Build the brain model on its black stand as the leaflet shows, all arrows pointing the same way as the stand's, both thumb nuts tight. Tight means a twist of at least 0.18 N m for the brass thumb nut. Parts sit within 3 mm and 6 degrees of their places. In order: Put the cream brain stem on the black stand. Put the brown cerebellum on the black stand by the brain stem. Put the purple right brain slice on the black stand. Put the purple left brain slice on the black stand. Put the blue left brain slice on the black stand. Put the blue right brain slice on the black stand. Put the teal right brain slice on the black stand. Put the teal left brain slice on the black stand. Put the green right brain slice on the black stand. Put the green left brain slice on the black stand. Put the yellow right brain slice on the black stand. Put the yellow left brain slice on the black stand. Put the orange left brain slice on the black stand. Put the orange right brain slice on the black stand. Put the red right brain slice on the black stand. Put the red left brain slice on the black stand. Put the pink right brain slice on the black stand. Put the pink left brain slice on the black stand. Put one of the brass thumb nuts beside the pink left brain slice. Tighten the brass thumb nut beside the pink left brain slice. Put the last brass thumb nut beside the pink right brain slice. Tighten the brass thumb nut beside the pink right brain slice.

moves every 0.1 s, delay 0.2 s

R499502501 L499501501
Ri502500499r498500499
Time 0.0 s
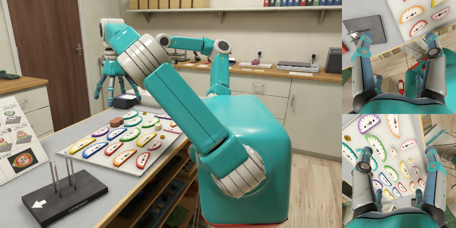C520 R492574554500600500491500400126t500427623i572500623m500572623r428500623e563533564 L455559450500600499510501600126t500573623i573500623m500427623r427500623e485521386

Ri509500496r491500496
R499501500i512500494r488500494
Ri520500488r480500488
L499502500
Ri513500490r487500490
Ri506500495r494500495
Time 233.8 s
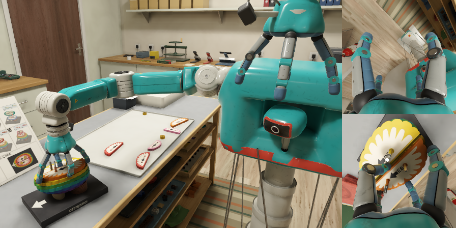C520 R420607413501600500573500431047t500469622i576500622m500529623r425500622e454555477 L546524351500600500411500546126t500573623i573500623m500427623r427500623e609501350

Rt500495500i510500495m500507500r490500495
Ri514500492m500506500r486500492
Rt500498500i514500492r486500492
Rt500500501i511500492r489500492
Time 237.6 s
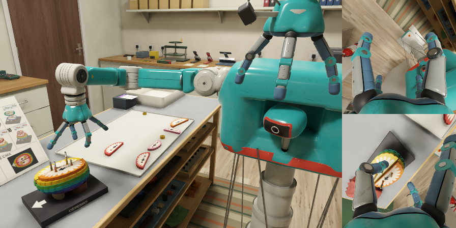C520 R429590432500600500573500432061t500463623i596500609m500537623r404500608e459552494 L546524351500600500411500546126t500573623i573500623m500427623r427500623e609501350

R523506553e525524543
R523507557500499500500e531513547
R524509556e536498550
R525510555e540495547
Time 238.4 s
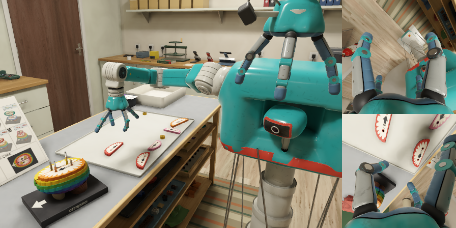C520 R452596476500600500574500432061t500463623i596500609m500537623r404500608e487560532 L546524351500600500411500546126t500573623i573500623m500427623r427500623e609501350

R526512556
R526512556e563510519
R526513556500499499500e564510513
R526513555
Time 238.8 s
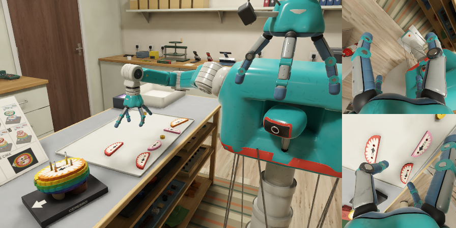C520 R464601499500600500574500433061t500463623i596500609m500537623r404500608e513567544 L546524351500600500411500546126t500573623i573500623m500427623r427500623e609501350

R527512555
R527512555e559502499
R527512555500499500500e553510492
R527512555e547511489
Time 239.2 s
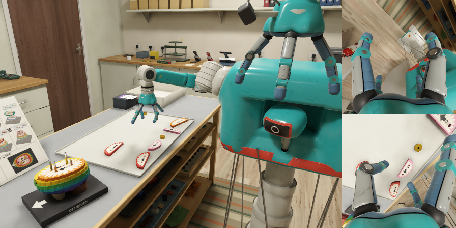C520 R477606522501600500575500434061t500463623i596500609m500537623r404500608e539569547 L546524351500600500411500546126t500573623i573500623m500427623r427500623e609501350

R528512555e542511487
R528512555e536508487
R528513554e530506488
R527513554501499500500e525503490
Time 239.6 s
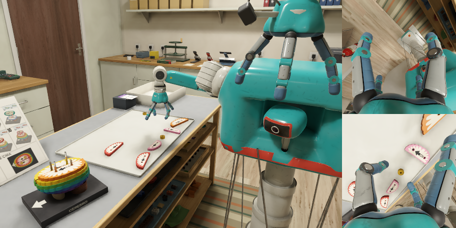C520 R491611545500600499575499434061t500463623i596500609m500537623r404500608e557574542 L546524351500600500411500546126t500573623i573500623m500427623r427500623e609501350

R527512554e519502492
R526510551e514500494
R524510545e510499496
R518508534e508498498
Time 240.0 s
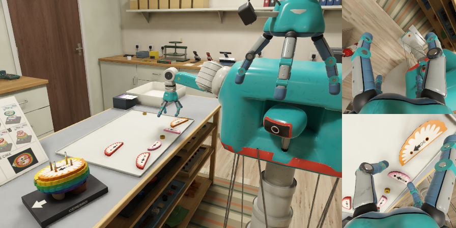C520 R504617568500600500576500435061t500463623i596500609m500537623r404500608e565576538 L546524351500600500411500546126t500573623i573500623m500427623r427500623e609501350

R511506523e506499498
R505503513
R501501505500500500500
hold
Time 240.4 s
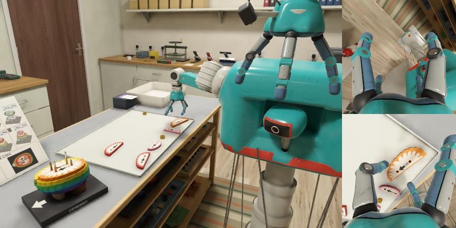C520 R512620580500600500576500435061t500463623i596500609m500537623r404500608e566576538 L546524351500600500411500546126t500573623i573500623m500427623r427500623e609501350

hold
hold
R500511500
R501521498500501500500e506516490
R501526498500502500500e503523487
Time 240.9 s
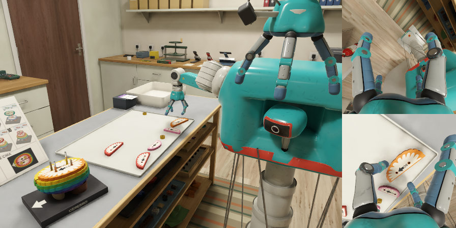C520 R512620581500600500576500435061t500463623i596500609m500537623r404500608e566576538 L546524351500600500411500546126t500573623i573500623m500427623r427500623e609501350

R500526499500502500500e503520488
R500523500
R500518500
R499510501
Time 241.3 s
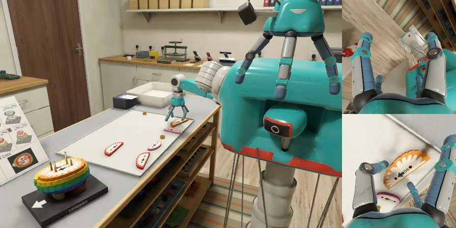C520 R512629580500600500574500433061t500463623i596500609m500537623r404500608e565583534 L546524351500600500411500546126t500573623i573500623m500427623r427500623e609501350

R499504501
hold
Rt500504500m500497501
Rt500505500m500491501
Rt500505500m500496501
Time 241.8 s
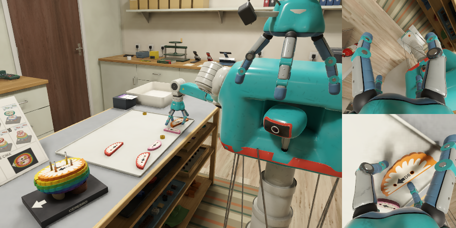C520 R513634580500600500574500433061t500463623i596500609m500537623r404500608e565585533 L546524351500600500411500546126t500573623i573500623m500427623r427500623e609501350

Rt500505500m500495500
hold
Rt500514495i498500501m500478492r502500502
Rt500527487i495500504m500461479r505500504
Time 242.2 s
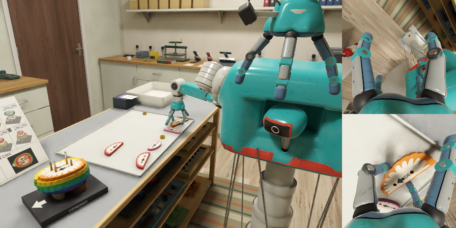C520 R513634580500600500574500433050t500469623i596500609m500532624r404500608e565585533 L546524351500600500411500546126t500573623i573500623m500427623r427500623e609501350

Rt500533480i495500504m500455468
Rt500530483i495500504m500458473r505500504
Rt500529485i495500504m500460475r505500504
Rt500527486i494500504m500460476r505500504
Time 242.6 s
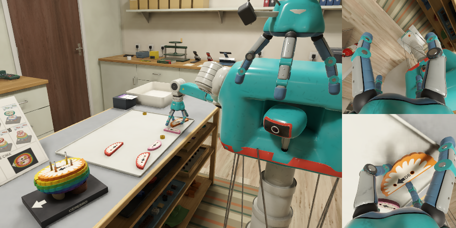C520 R513634580500600500574500433044t500472622i592500612m500529622r408500612e565585533 L546524351500600500411500546126t500573623i573500623m500427623r427500623e609501350

Ri494500504m500461476r506500504
Ri494500504m500461477r506500504
R499499501t500530483i494500503m500458472r506500504
R499489500t500532481i494500503m500455468r506500503
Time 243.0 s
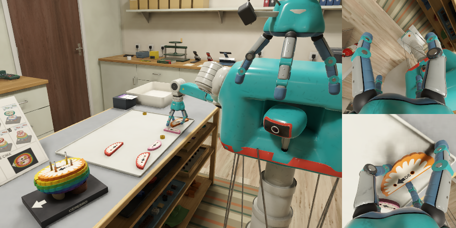C520 R513634580500600500574500433044t500472622i585500616m500529623r413500616e565585533 L546524351500600500411500546126t500573623i573500623m500427623r427500623e609501350

R497478499t500533480i494500503m500454466r506500503
R488470490i495500503
R477468479r505500502e497495504
R465475468
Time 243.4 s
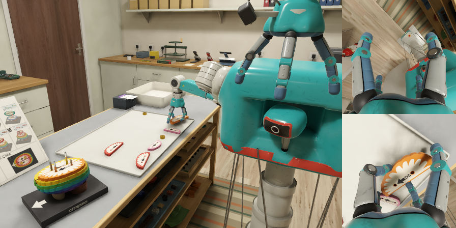C520 R512628579500600500574500433044t500472622i579500620m500529622r420500620e565583534 L546524351500600500411500546126t500573623i573500623m500427623r427500623e609501350

R457485461
R455489457
R455490456e472509502
R456490456e471500506
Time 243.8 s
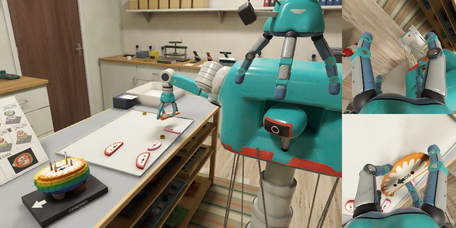C520 R496618565500600501574500433044t500472622i576500622m500529622r424500621e559583537 L546524351500600500411500546126t500573623i573500623m500427623r427500623e609501350

R457490455e471492509
R459489454e470486510
R460489453e465487507
R461489452e462486505
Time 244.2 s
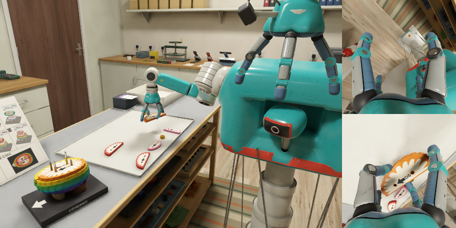C520 R477613546500600501574500433044t500472622i576500622m500529622r424500621e545583541 L546524351500600500411500546126t500573623i573500623m500427623r427500623e609501350

R462490450e459487502
R464489449e458483500
R467489448e456482496
R469489447e455479493
